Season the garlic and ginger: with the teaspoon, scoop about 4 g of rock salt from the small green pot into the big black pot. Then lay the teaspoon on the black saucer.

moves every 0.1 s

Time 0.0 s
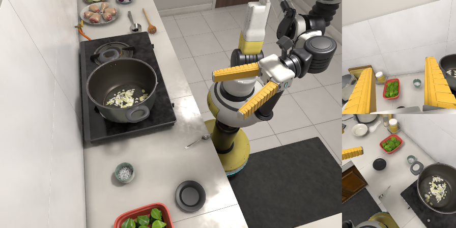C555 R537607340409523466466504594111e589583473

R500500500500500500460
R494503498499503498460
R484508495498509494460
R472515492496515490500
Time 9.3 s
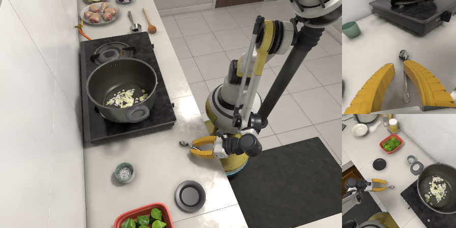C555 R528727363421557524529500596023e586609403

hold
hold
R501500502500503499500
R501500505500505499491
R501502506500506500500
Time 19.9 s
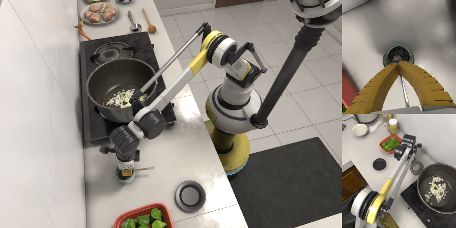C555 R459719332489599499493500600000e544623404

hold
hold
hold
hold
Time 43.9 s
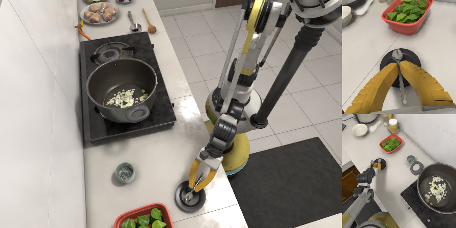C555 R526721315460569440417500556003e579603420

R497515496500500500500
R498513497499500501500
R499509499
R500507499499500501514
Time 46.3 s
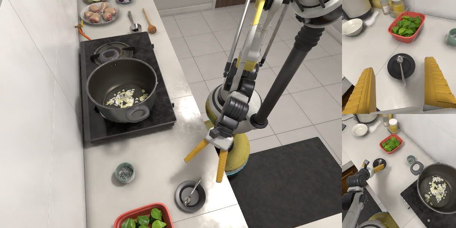C555 R532697324459568439417500556111e591598449

hold
hold
hold
hold
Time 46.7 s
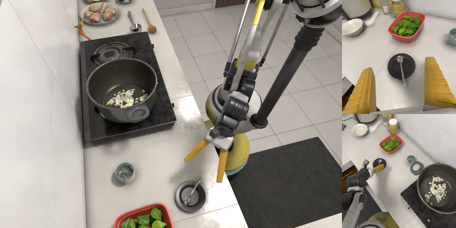C555 R532697324459568439417500556111e591598449

hold
hold
hold
hold
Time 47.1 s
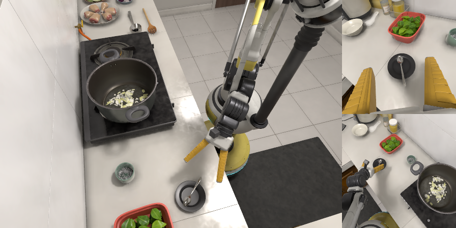C555 R532697324459568439417500556111e591598449

hold
hold
hold
hold
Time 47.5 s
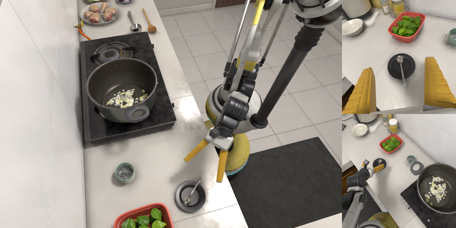C555 R532697324459568439417500556111e591598449

hold
hold
hold
hold
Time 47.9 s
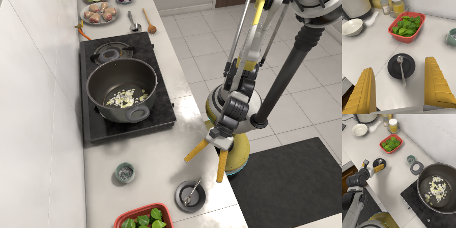C555 R532697324459568439417500556111e591598449

done
